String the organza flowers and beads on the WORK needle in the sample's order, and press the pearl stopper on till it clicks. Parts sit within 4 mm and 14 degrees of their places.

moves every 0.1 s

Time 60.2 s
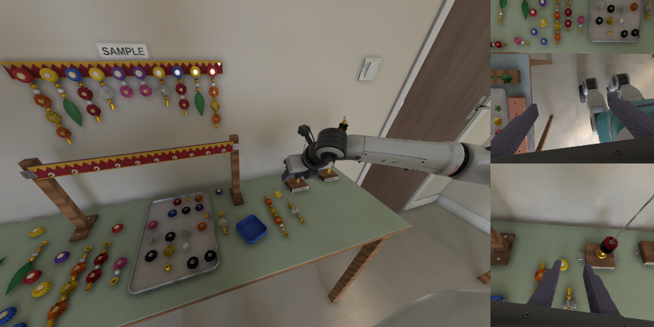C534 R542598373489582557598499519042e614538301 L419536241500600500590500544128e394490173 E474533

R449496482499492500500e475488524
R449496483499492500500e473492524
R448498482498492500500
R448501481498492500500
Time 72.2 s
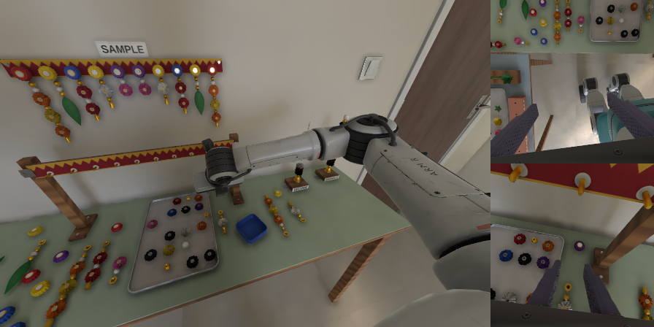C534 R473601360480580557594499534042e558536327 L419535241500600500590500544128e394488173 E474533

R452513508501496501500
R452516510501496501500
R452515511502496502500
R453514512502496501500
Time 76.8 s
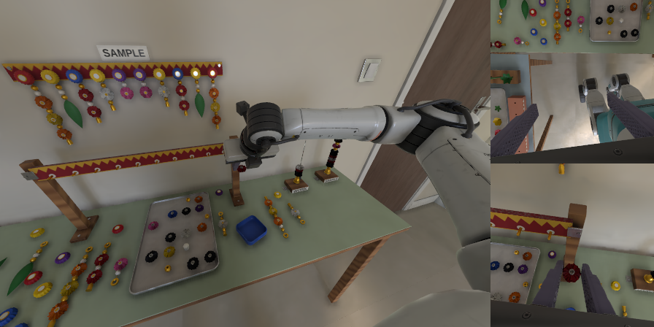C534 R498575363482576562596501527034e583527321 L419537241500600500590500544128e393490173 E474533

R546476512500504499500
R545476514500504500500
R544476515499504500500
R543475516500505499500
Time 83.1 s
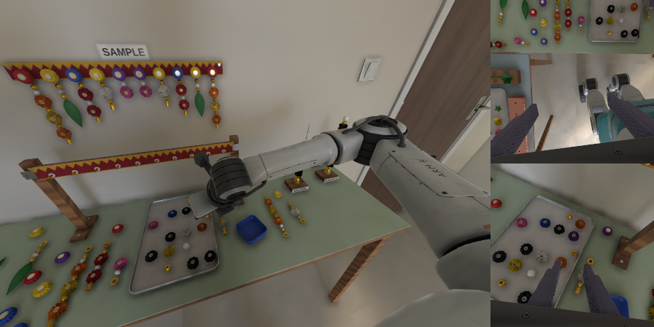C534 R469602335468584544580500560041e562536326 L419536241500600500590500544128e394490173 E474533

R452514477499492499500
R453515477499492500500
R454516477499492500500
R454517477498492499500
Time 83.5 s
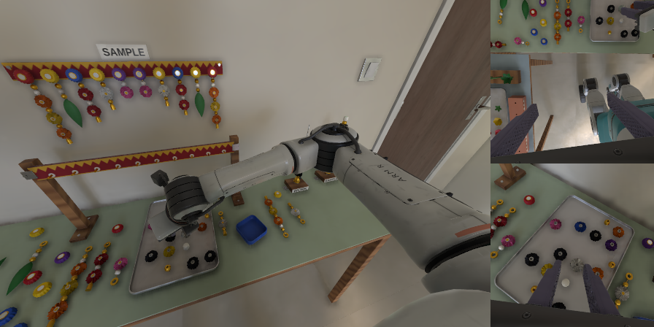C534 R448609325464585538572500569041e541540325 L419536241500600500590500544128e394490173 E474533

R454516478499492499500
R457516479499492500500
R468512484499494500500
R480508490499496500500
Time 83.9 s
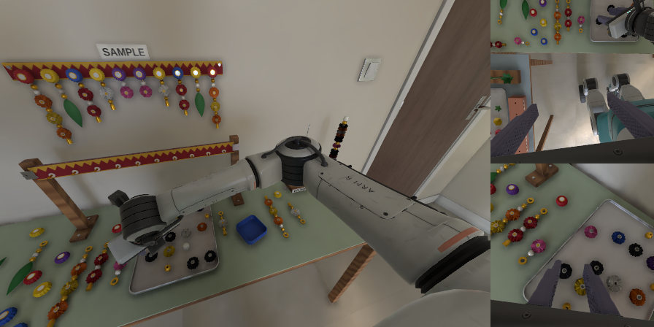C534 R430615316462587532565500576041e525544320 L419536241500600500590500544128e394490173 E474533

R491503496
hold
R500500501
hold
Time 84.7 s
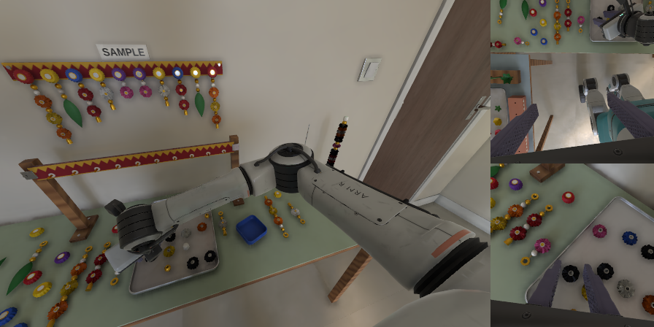C534 R427621315461587531563500578041e523547319 L419536241500600500590500544128e394490173 E474533

R499515500500500500497
R500509500
R501504500
hold
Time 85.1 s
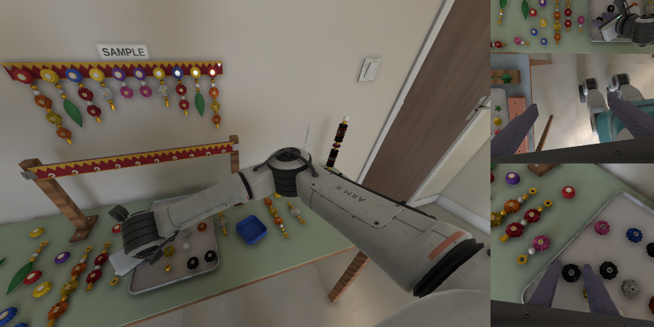C534 R427625315461587531563500577041e522550318 L419536241500600500590500544128e394490173 E474533

hold
R499499500500500500497
hold
R500500500501500500497
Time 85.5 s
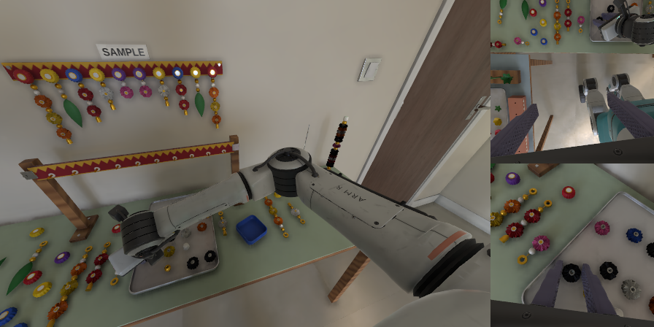C534 R427625315461587531563500578036e522550318 L419536241500600500590500544128e394490173 E474533

R500500500
hold
hold
R500492500
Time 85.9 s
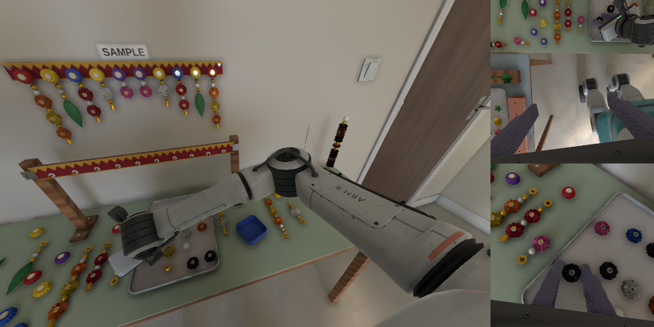C534 R427625315461587532563500577035e522550318 L419536241500600500590500544128e394490173 E474533

R501482501
R506470504500501500500
R513462507499502500500
R524463513499504500500
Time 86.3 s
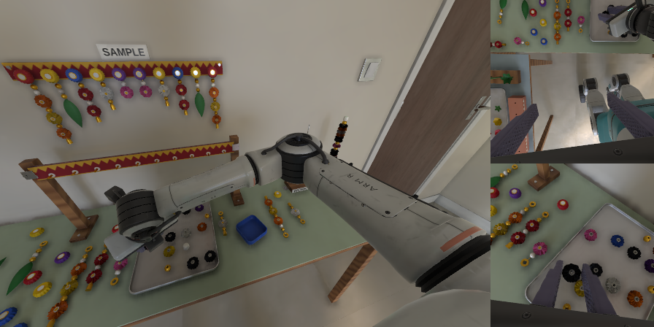C534 R431610317462587532565500576035e526543320 L419536241500600500590500544128e394490173 E474533

R533468519500506500500
R538473523500507500500
R540477524500508499500
R541478524500508499500
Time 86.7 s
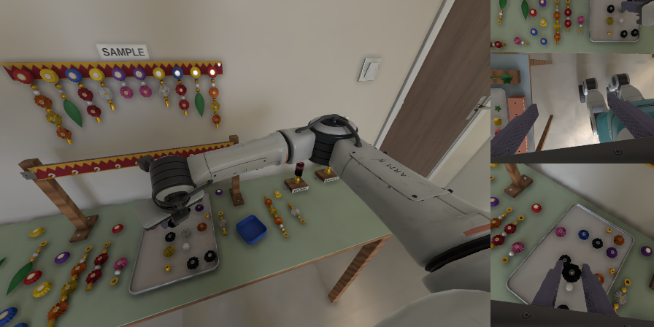C534 R446600326465586536572500570035e541535325 L419536241500600500590500544128e394490173 E474533

R541479524500508500500
R541479524500508500500
R541478524500508499500
R541479524500507499500
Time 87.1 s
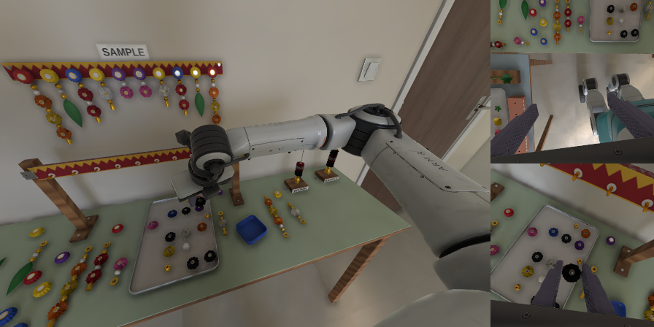C534 R464590337470586540580500560035e558530326 L419536241500600500590500544128e394490173 E474533

R540479524500507500500
R541479524500508499500
R541478524500508499500
R541478524500508500500
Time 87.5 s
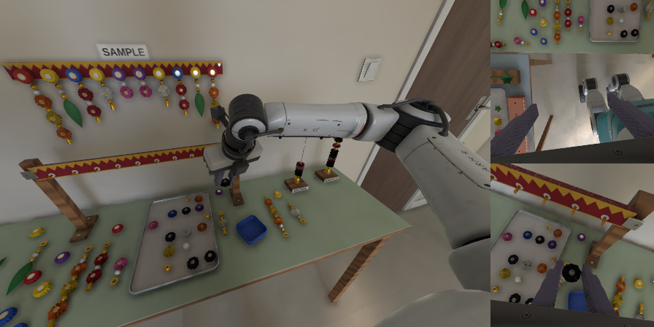C534 R485579349475586544587500550035e575528323 L419536241500600500590500544128e394490173 E474533

R541478524500508500500
R541479524500508499500e528493489
R541479524500508499500
R541479524500508499500
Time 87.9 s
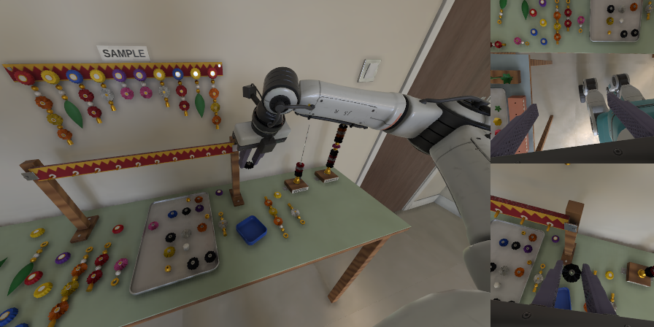C534 R503570360480587546592500539035e588526318 L419537241500600500590500544128e394490173 E474533

R541478524500507500500
R541478524500507500500
R541478524500508500500
R541479524500508499500
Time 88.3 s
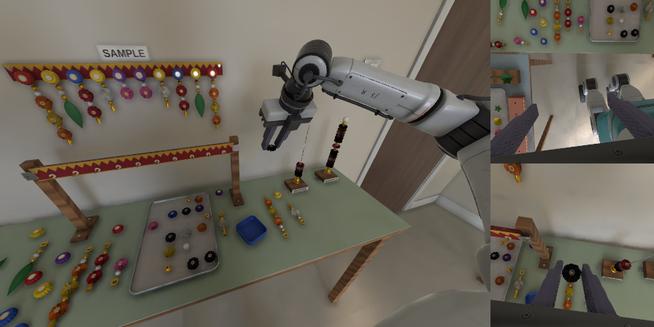C534 R519561369485587547595501530035e597526313 L419537241500600500590500544128e393490173 E474533

R541478524500508499500
R541479524501508500500
R541480525501508500500
R540481527500507499500e504494495
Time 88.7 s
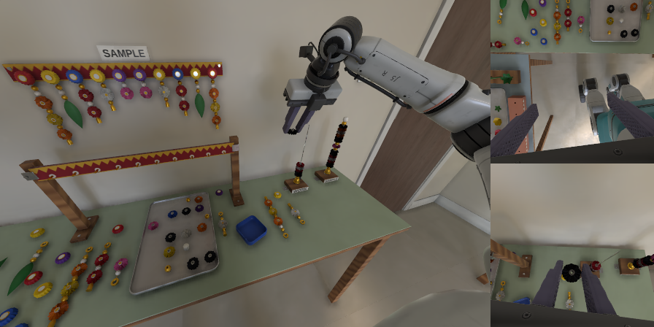C534 R540551382491587549599500517035e601525310 L419537241500600500590500544128e393490173 E474533

R540484529500506499500
R538488531501505500500
R534493531501504500500
R524497525
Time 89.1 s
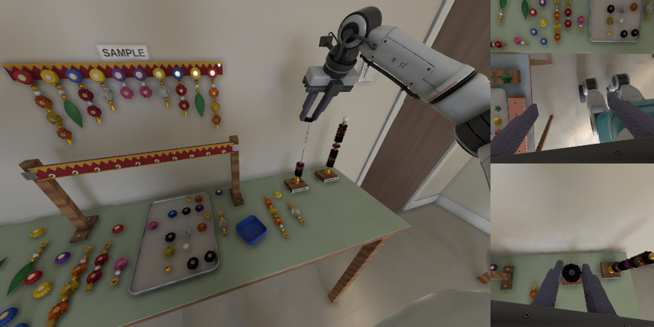C534 R556546395494587549599501511035e601523310 L419536241500600500590500544128e393490173 E474533

R514499516
R506500508
hold
hold
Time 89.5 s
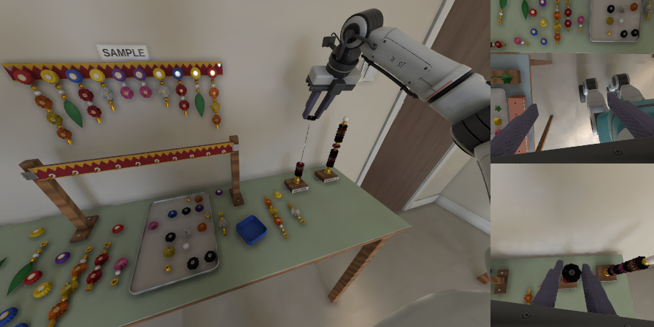C534 R558546398495587550599500511035e600523311 L419537241500600500590500544128e394490173 E474533

hold
R500505500
R500511500
R500514500
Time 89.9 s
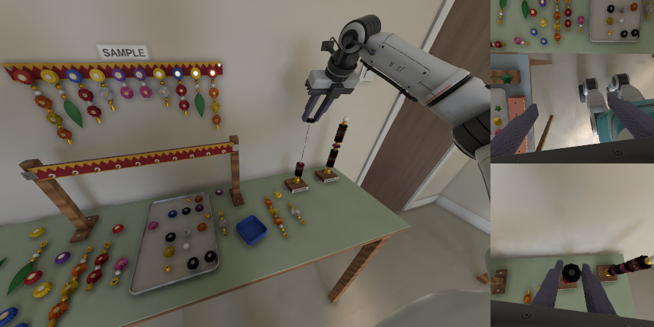C534 R558549398495587550599500510035e601524310 L419537241500600500590500544128e394490173 E474533

R500515500
R500520500
R500527499
R500538500
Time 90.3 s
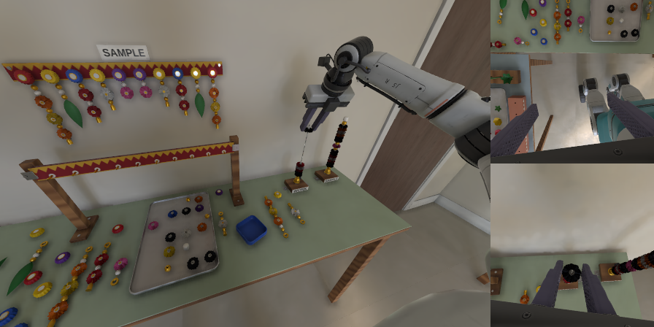C534 R558560398495586550599500510035e604528309 L419537241500600500590500544128e394490173 E474533

R500547500
R500551500
R500551500e509511493
R500545500
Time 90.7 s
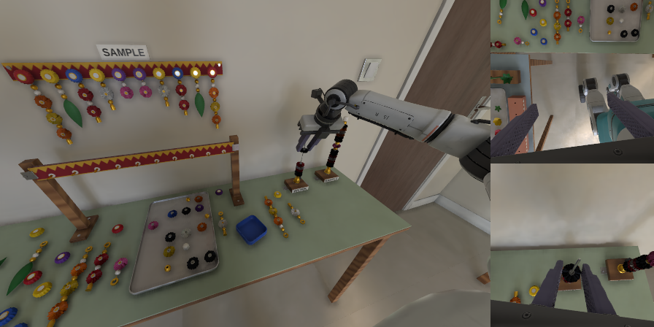C534 R558582398495587550599500510035e608534307 L419536241500600500590500544128e394490173 E474533

R500536500
R501528500
R500519500500500500507
R500509500
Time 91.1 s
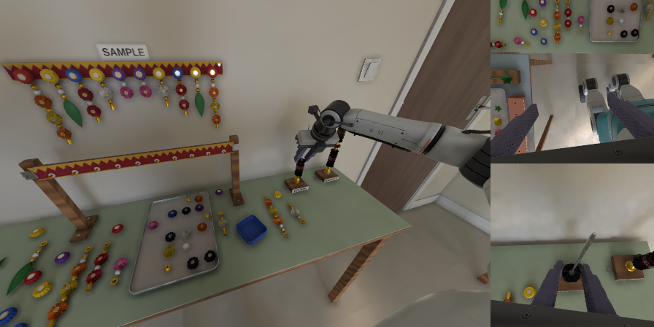C534 R558593398495587550599500510035e609537306 L419536241500600500590500544128e394490173 E474533

R500502500
hold
hold
hold
R501500492
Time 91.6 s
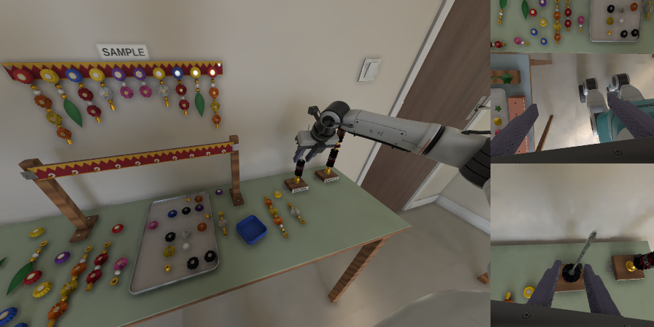C534 R558593398495587550599500510042e609537306 L419536241500600500590500544128e394490173 E474533

R501499481
R500498467
R495497457500499500500
R480497459500496500500
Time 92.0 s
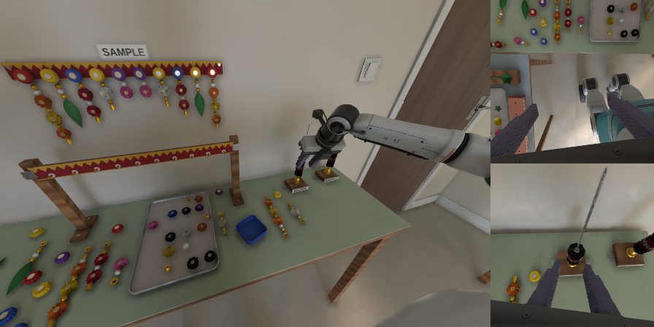C534 R558592384495586550599500511042e616538299 L419536241500600500590500544128e394490173 E474533

R463498467499493500500
R453500473499491500500
R450501477499490500500e484494517
R449501480499490500500
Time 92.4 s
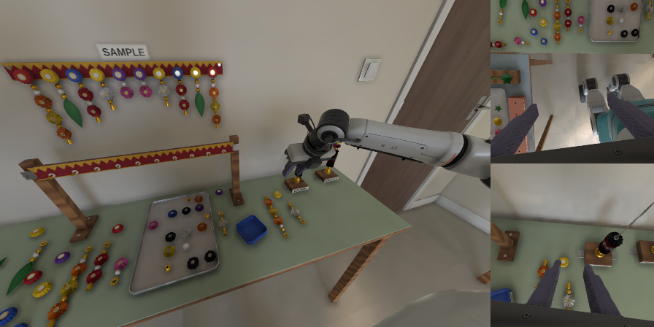C534 R542592373489586549598500521042e613537302 L419536241500600500590500544128e394490173 E474533

R449502481500491500500
R449504480500491500500
R449505480500491501500
R450506480499491501500
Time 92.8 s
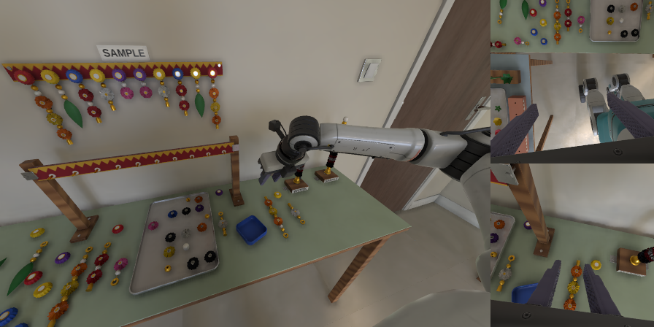C534 R516594363482586547593500536042e601537312 L419537241500600500590500544128e394490173 E474533

R450507481500490500500e468497520
R450508481500490500500e465497519
R450509480500491500500e463500518
R451511480500491501500e463501515
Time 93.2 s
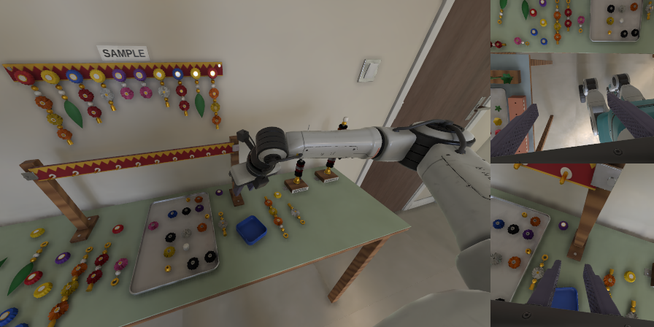C534 R497597355477587544588499548042e585536321 L419537241500600500590500544128e393490173 E474533

R451512481500491501500e462505513
R451513481500491500500e460506511
R451514481500491500500
R452515481500491501500
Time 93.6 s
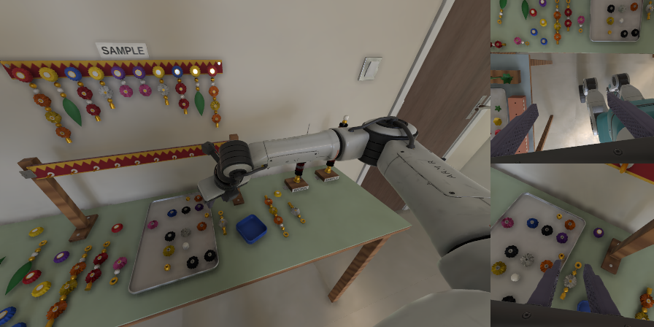C534 R475601346471587540580499560042e567537326 L419535241500600500590500544128e394490173 E474533

R452515481500491501500
R453518481500491500500
R453518481500491501500
R454518482500491501500
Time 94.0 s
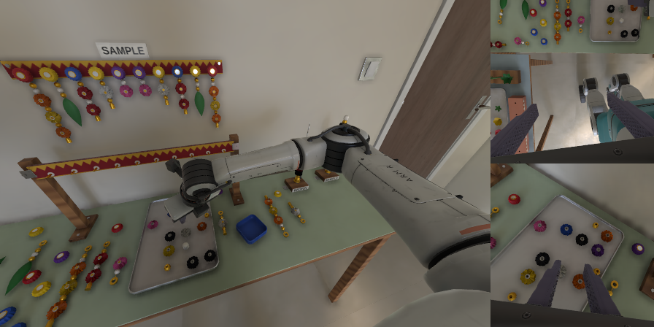C534 R451609337465587535570500571042e548541326 L419535241500600500590500544128e394489173 E474533

R457518483500492500500
R468513487500494500500
R480508492500496501500
R491504497
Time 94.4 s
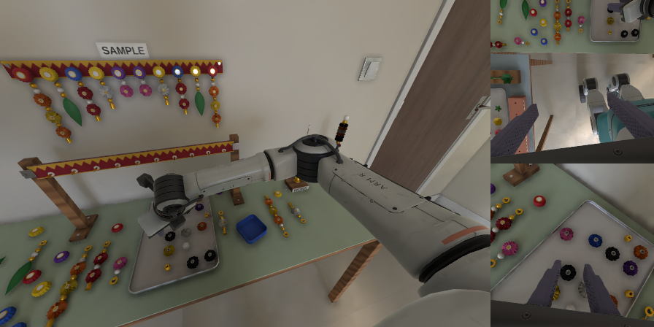C534 R436615331462587532563500577042e535545324 L419535241500600500590500544128e394489173 E474533

hold
R500500500
hold
R500501500
R500508500
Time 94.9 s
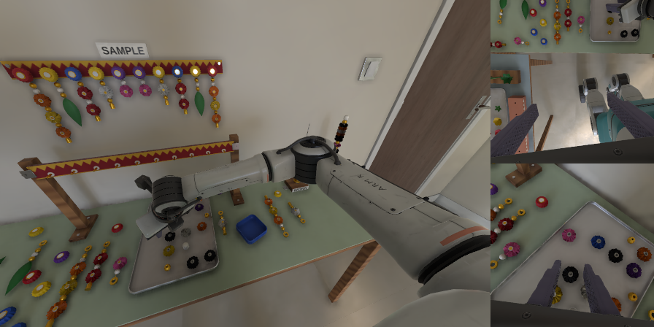C534 R435616330461587532563500578042e535546323 L419535241500600500590500544128e394489173 E474533

R500516500
R500518500
R500515500500500500497
R500509500
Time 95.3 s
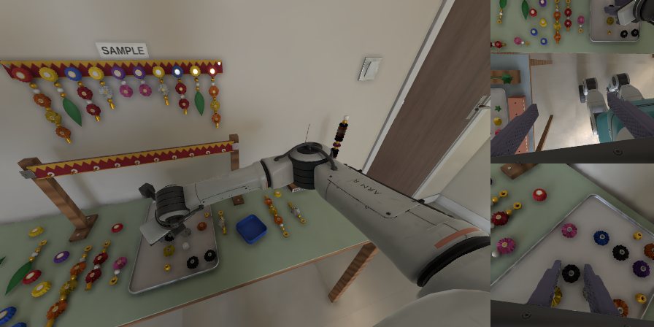C534 R435623330461587532563500577042e534549323 L419535241500600500590500544128e394489173 E474533

R500504500
hold
R500500500500500500497
hold
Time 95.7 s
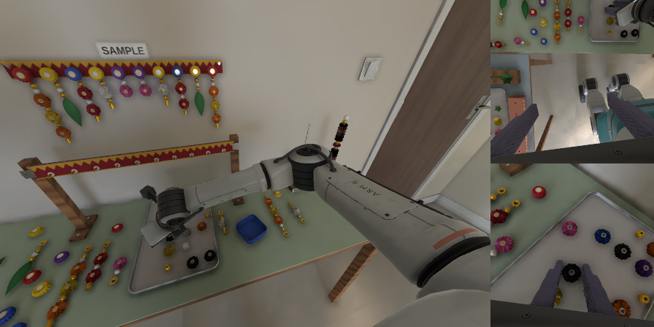C534 R435624330461587532563500577036e534550323 L419535241500600500590500544128e394489173 E474533

R500499500500500500497
hold
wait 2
R500491500
R501481500
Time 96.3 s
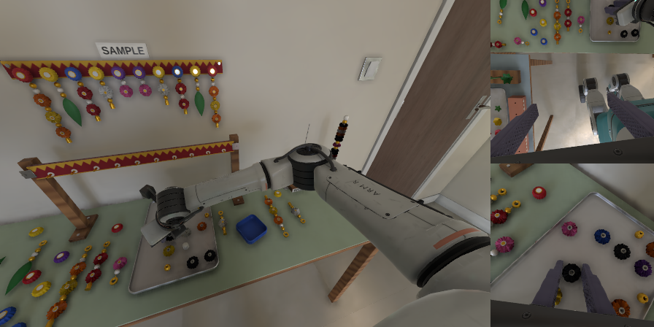C534 R436623330461587531563500577035e534549323 L419535241500600500590500544128e394489173 E474533

R508468503500501500500
R516460508500503500500
R527460514500506500500
R536466518500507500500
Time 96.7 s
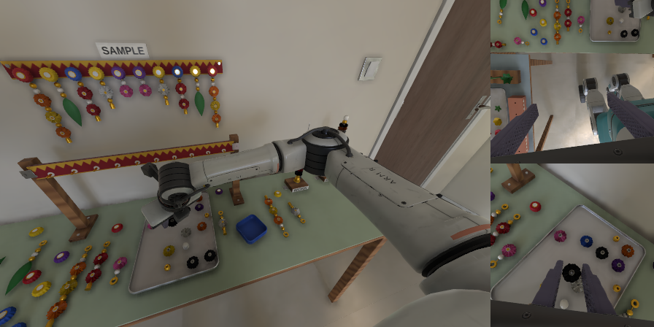C534 R440608333462586533566500575035e541540325 L419535241500600500590500544128e394489173 E474533

R541471521500508500500
R543474522500509499500
R544475522499509499500
R544475522499509499500
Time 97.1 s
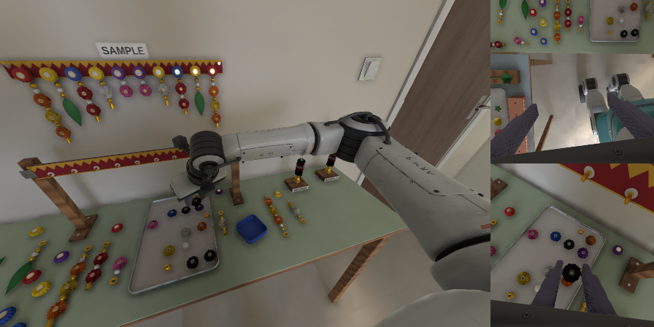C534 R461594343467586538576500565035e558534326 L419535241500600500590500544128e394489173 E474533

R544475522500509500500
R544475522500509500500
R544476522500509499500
R544475522500509499500
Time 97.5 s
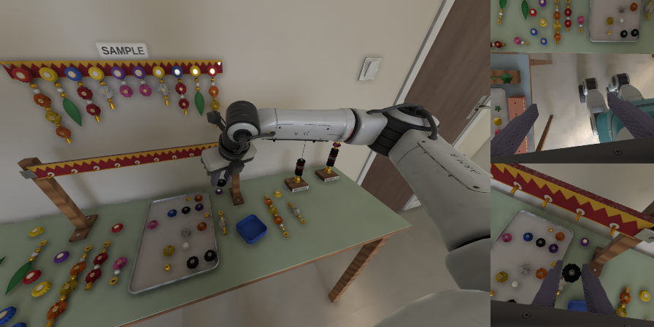C534 R479584352472587541583501556035e575530324 L419535241500600500590500544128e394489173 E474533

R544475522500509500500
R544475522500508500500
R544475522500508499500
R544475522500509499500
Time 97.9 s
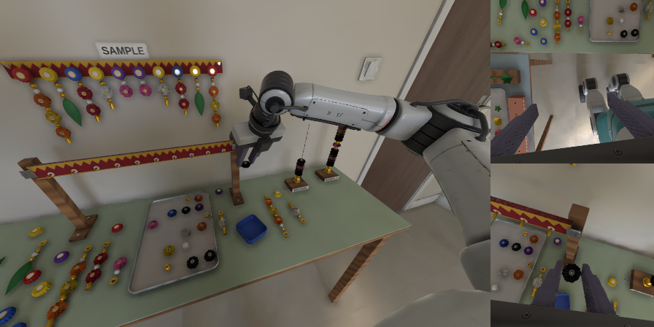C534 R501571363478587545590500543035e588528319 L419535241500600500590500544128e394489173 E474533

R543475522500509500500
R544475522500509500500e519493488
R544475522500509499500
R544475522500509499500
